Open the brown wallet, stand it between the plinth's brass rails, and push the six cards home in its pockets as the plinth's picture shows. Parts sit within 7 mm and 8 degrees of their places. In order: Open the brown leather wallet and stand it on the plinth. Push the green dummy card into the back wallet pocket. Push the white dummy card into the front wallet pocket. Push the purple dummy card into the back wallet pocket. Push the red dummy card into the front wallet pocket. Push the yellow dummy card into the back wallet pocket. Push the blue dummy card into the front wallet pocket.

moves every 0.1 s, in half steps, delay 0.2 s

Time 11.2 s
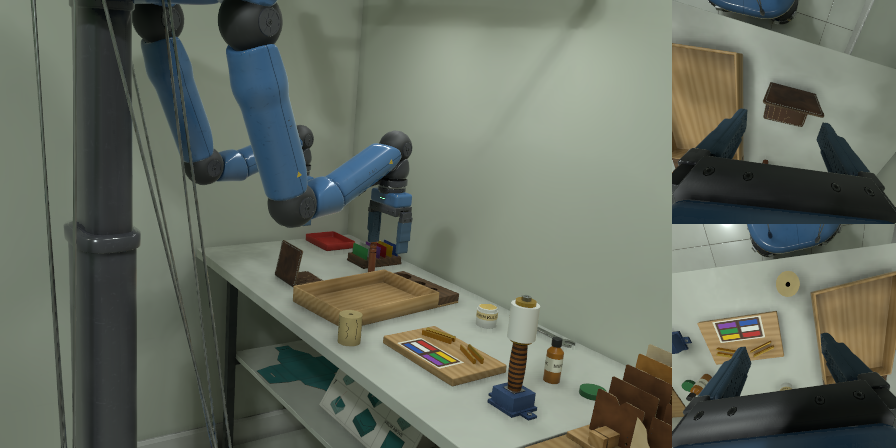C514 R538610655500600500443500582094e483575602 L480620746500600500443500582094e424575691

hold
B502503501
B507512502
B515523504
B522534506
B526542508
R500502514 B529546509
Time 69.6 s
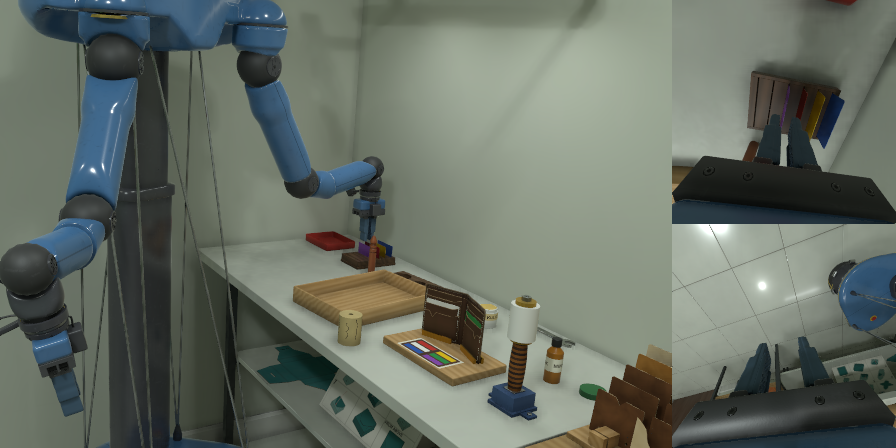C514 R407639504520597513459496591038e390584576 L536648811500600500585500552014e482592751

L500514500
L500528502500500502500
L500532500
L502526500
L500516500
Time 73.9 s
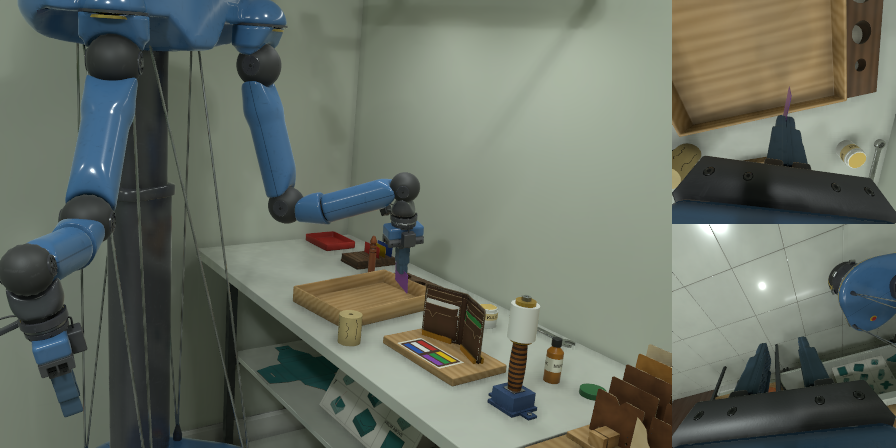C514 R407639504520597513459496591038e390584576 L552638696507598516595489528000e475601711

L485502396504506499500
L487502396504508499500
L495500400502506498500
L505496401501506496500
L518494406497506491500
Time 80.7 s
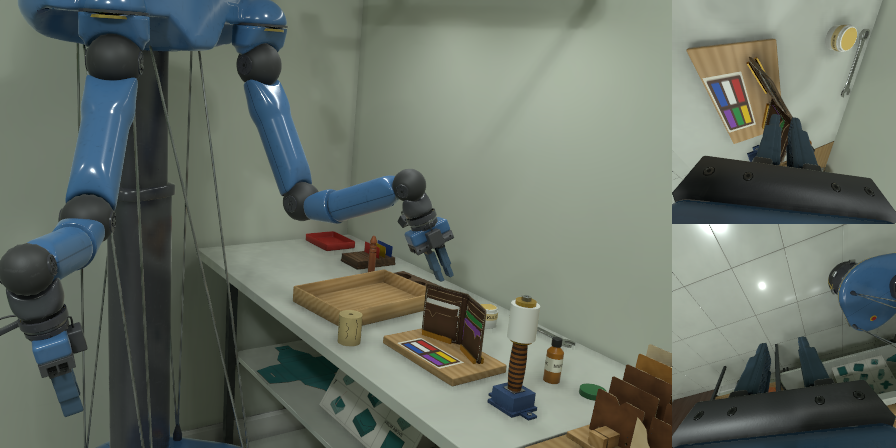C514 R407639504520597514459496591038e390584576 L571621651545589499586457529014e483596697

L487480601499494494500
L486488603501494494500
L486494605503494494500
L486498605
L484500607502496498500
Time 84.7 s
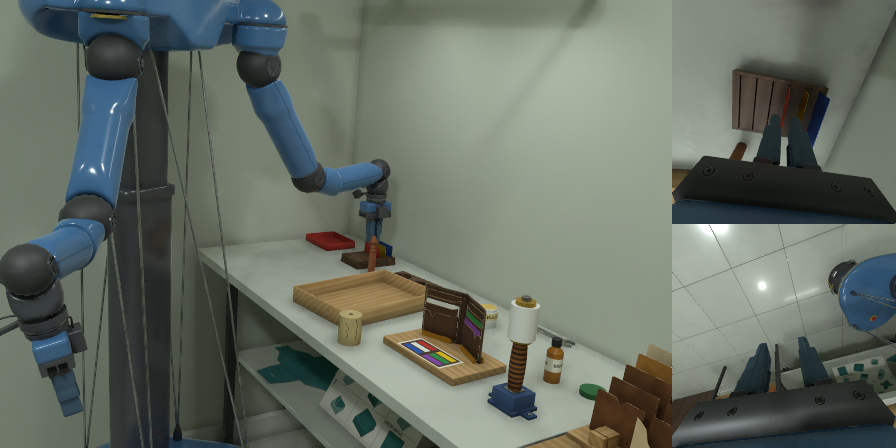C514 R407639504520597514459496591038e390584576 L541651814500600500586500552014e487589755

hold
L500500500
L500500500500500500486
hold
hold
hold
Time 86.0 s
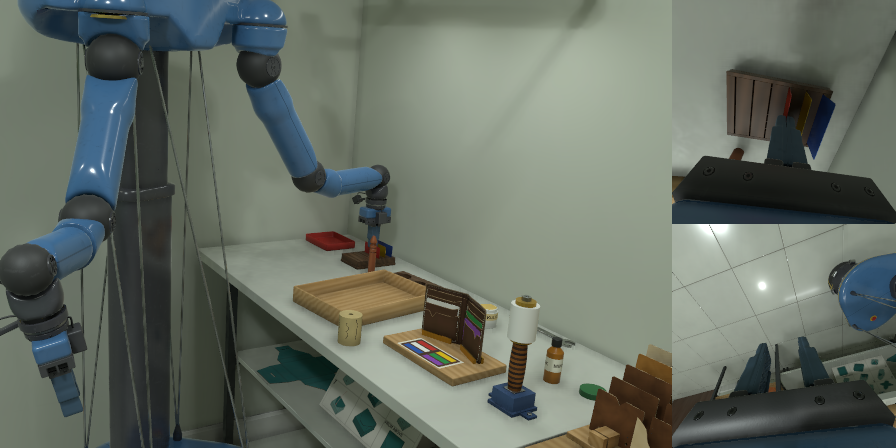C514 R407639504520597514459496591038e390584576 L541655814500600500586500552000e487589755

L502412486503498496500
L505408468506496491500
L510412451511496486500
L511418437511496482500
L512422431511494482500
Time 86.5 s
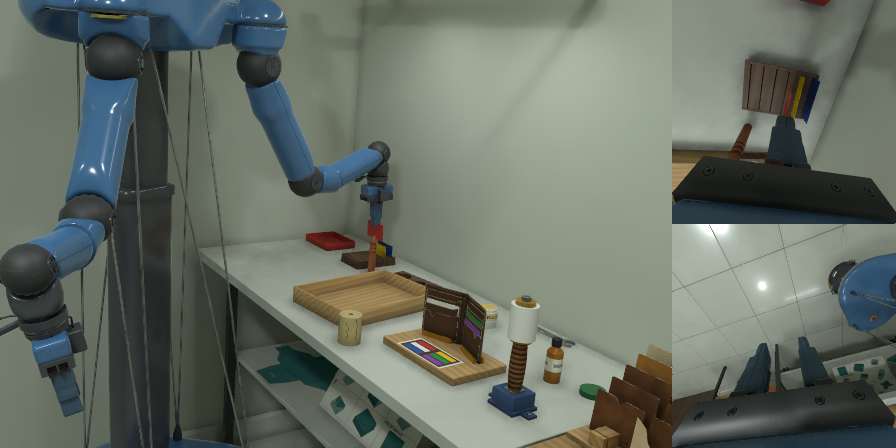C514 R407639504520597513459496591038e390584576 L542633809505600504584493553000e485591752

L514432427511494482500
L515440421509494481500
L515452415507494481500
L513462411505494483500
L514474405501494484500
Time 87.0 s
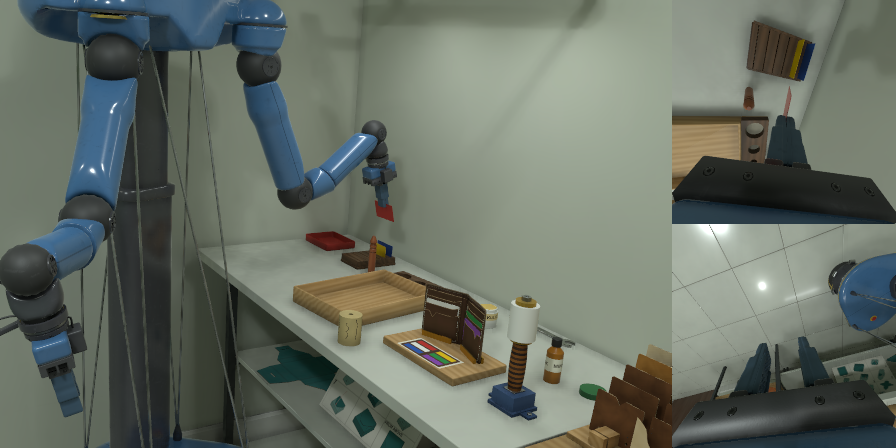C514 R407639504520597513459496591038e390584576 L546614789523596516578472556000e479598739

L517484399499494484500
L516492397497496483500
L514498395496496485500
L516500395496496487500
L516500395494496489500
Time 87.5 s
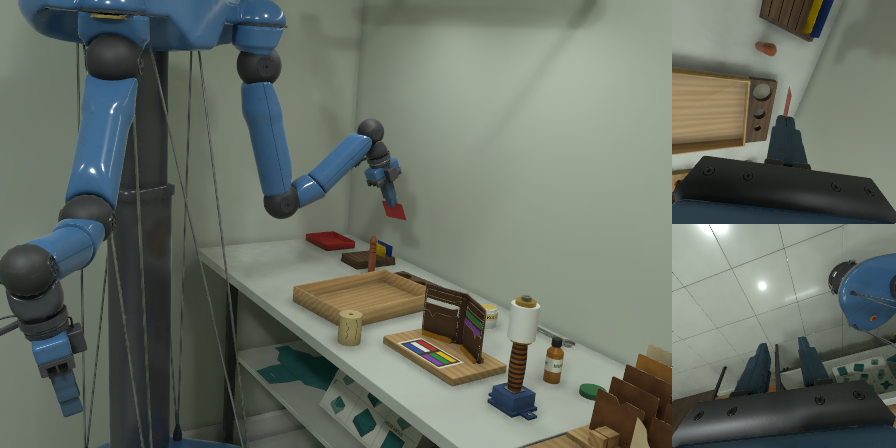C514 R407639504520597513459496591038e390584576 L550609759538591519569459560000e468602724

L514500393493494491500
L514500395495494493500
L512500395495496495500
L512500395495496495500
L514500395496494497500
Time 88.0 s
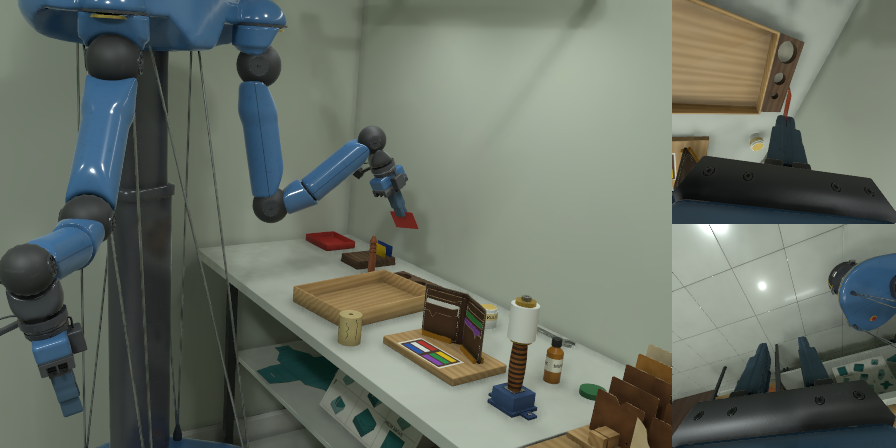C514 R407639504520597513459496591038e390584576 L555608729544588517562456565000e464603718

L514500395496494501500
L512500395495496503500
L510500394495496503500
L510500392495494505500
L510502394495494507500
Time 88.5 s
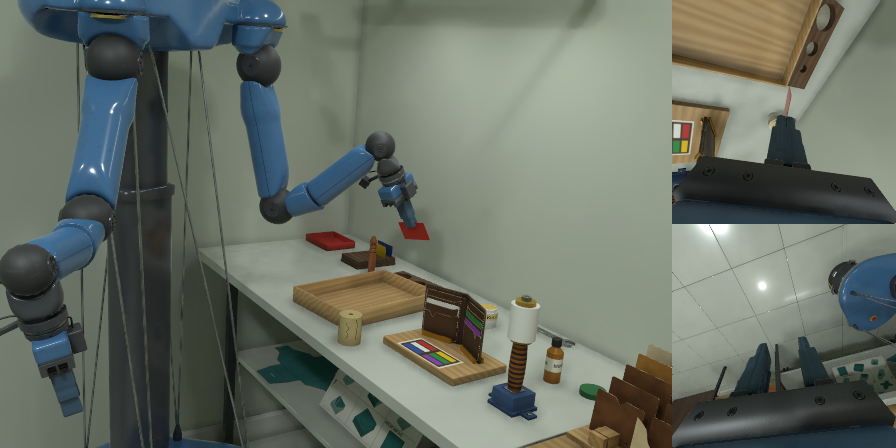C514 R407639504520597513459496591038e390584576 L558609703543589517559458569000e469602713

L510504396495496507500
L509508398497496508500
L509514398499494508500
L509520400500494510500
L508528404502494511500
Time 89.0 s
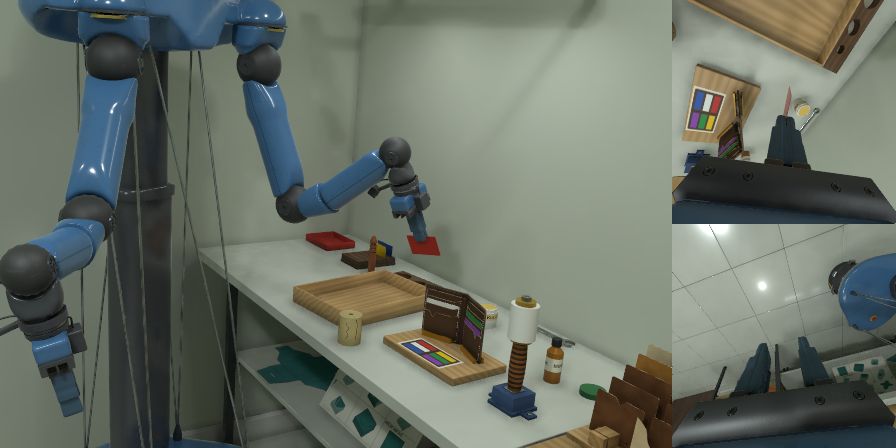C514 R407639504520597513459496591038e390584576 L561610673536592517557464574000e481598701

L508534406506494511500
L508540408508494512500
L508542416508494512500
L515538446507496509500
L522528479503498507500
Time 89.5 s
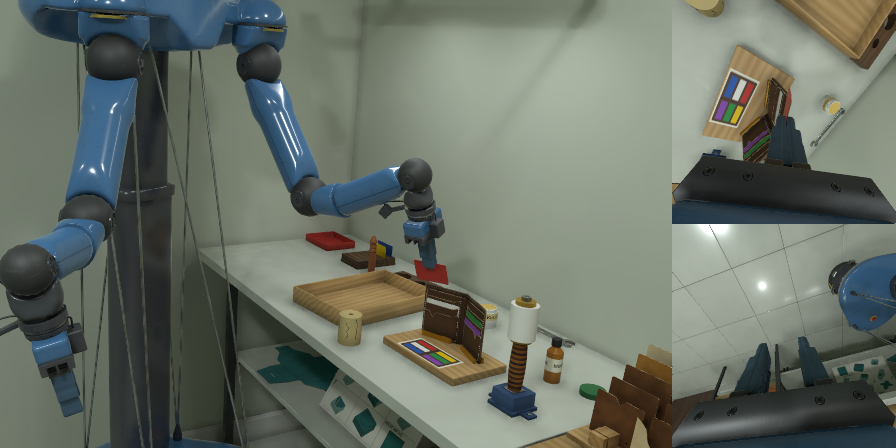C514 R407639504520597513459496591038e390584576 L564619647525594524556465575000e491589685

L527518511501500504500
L526510529
L516504523
hold
hold
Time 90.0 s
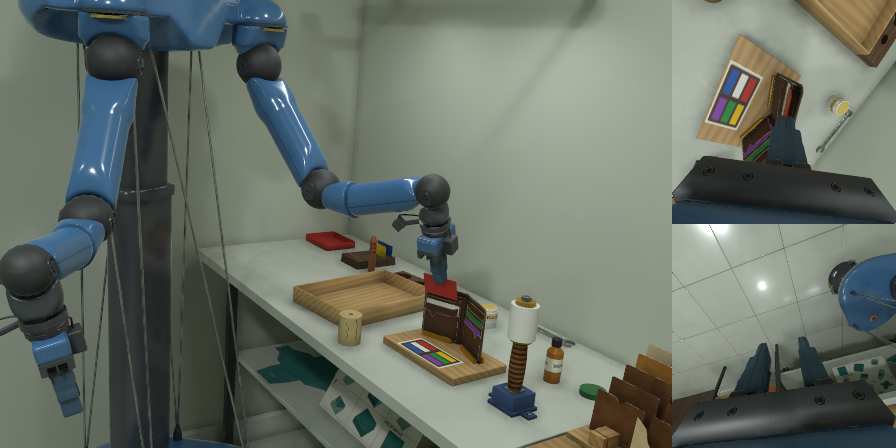C514 R407639504520597513459496591038e390584576 L570625646520594528556466575000e497583680

hold
hold
L503502505
L509504510
L509504510
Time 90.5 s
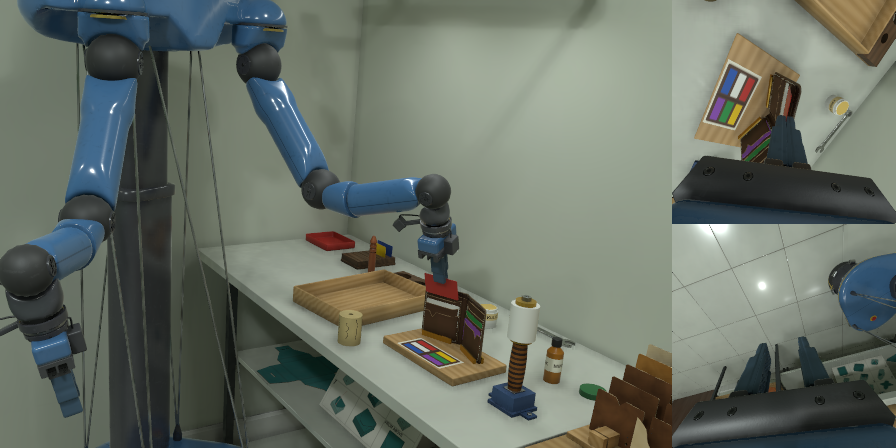C514 R407639504520597514459496591038e390584576 L570625646520594528556466575000e497583680

L505504507
L501506504
L500508502
L500510500
L500510500
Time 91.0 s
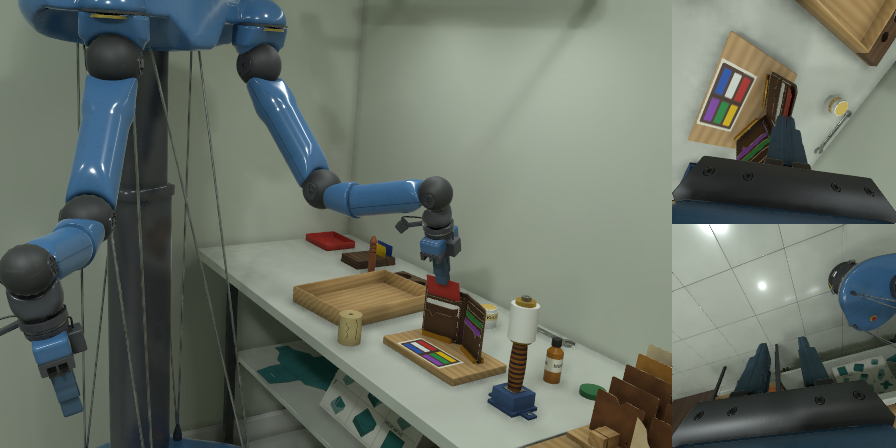C514 R407639504520597514459496591038e390584576 L571627648520594528556466575000e498583681

hold
L500502500
hold
hold
L500502500500500500514
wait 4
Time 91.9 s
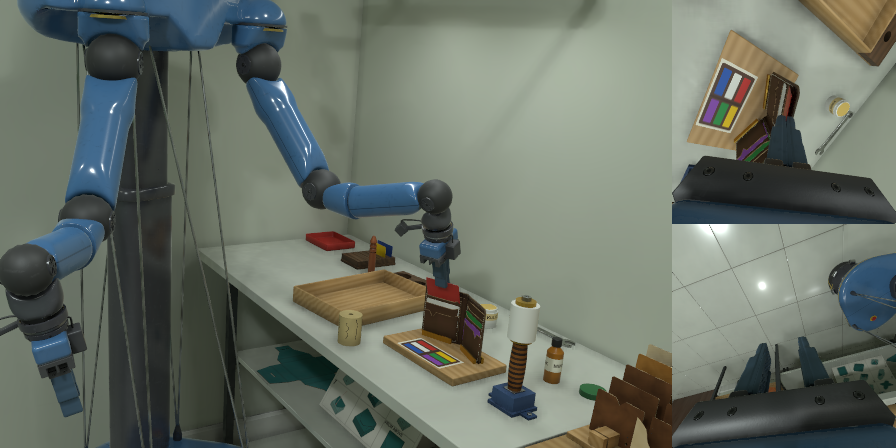C514 R407639504520597514459496591038e390584576 L571629647521594528556465575000e498583681

hold
L496490497
L493476493502498498500
L488476486
L482486477
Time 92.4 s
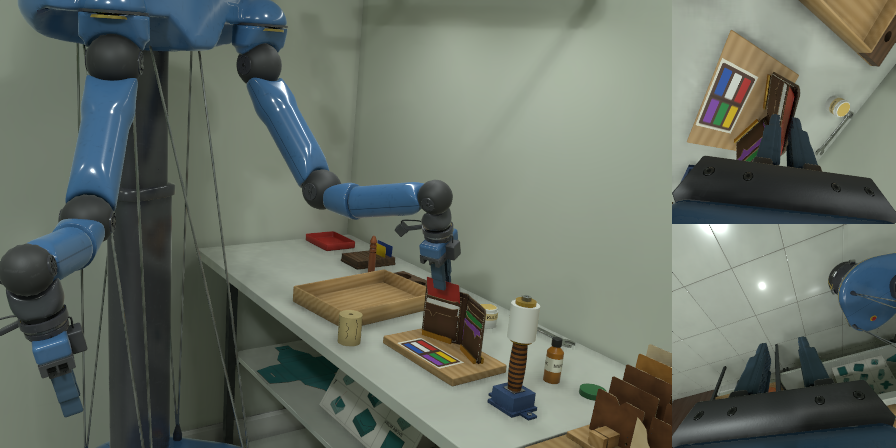C514 R407639504520597514459496591038e390584576 L571628647520594528556466575014e498583681

L483502479
L490520486
L500526500
L510522514
L515518521
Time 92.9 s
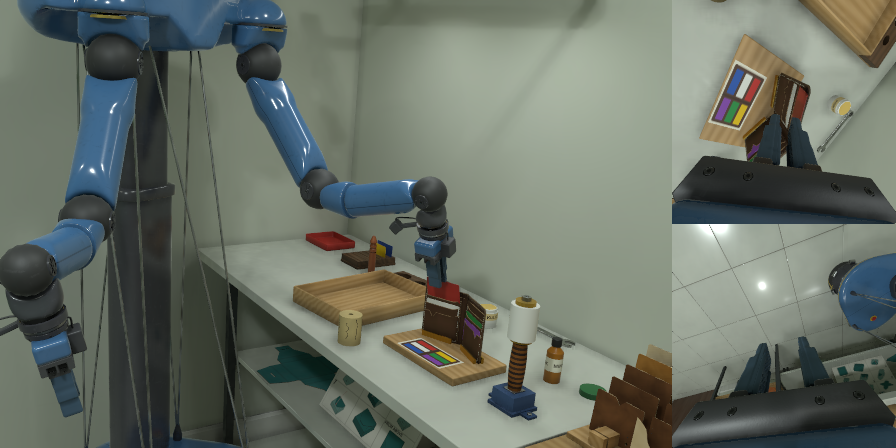C514 R407639504520597514459496591038e390584576 L568627642521593529555464575014e496583678

L513520520
L509522516
L507522509
L504520503
L500514500
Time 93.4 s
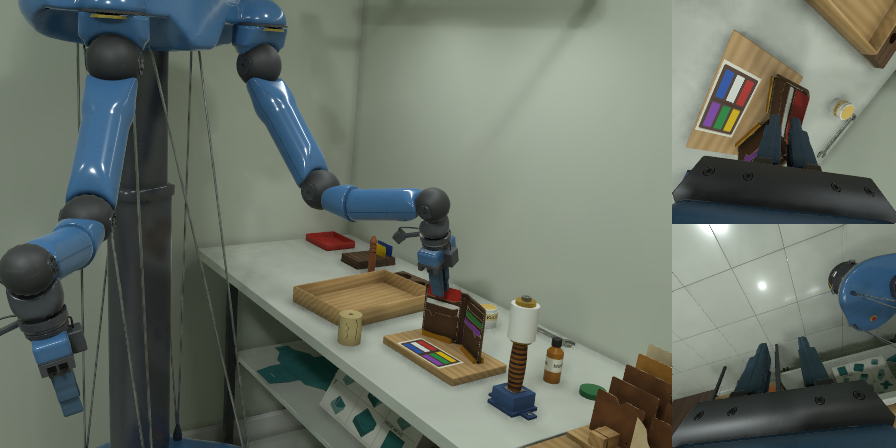C514 R407639504520597514459496591038e390584576 L571633647521593529556464575014e497583681

L500508500
hold
hold
hold
L485488483
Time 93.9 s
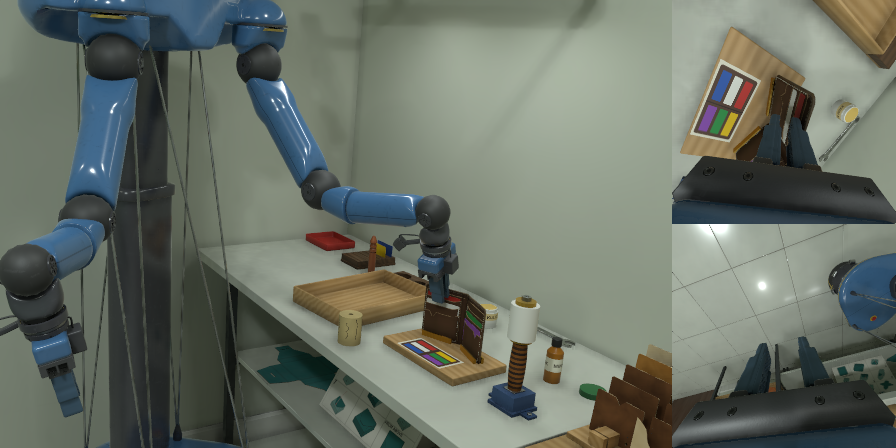C514 R407639504520597514459496591038e390584576 L571637647521593529555464575014e497584681

L470476473498502498500
L472464507496504497500
L482456556494504497500
L489454585494504497500
L492458596494506497500
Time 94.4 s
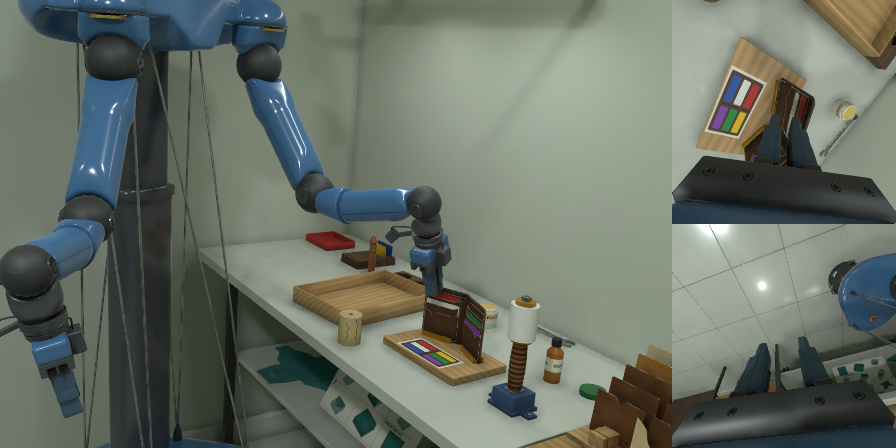C514 R407640504520597514459496591038e390584576 L566631647523594527556465575014e494586682

L493466600494506497500
L493472600496506497500
L491478602498506498500
L491484602498506498500
L490490606500506498500
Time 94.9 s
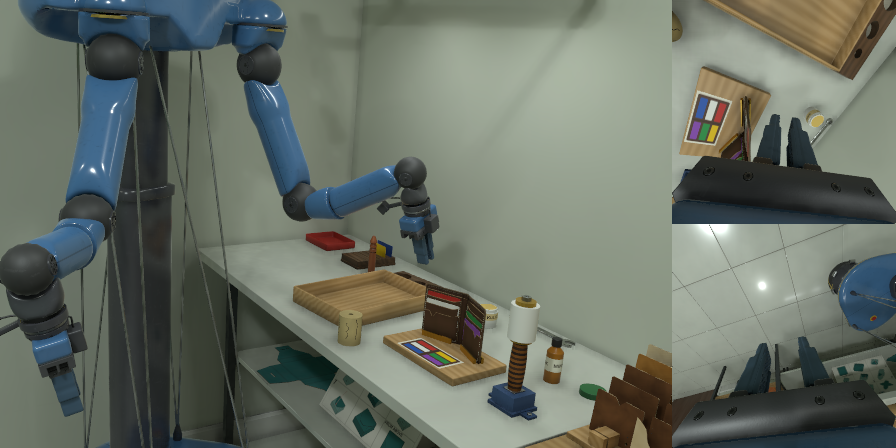C514 R407639504520597514459496591038e390584576 L563620676528594519560467573014e483597701

L490496608502506498500
L492500608502506498500
L492500606500506500500
L490500606500506500500
L490500606502506500500
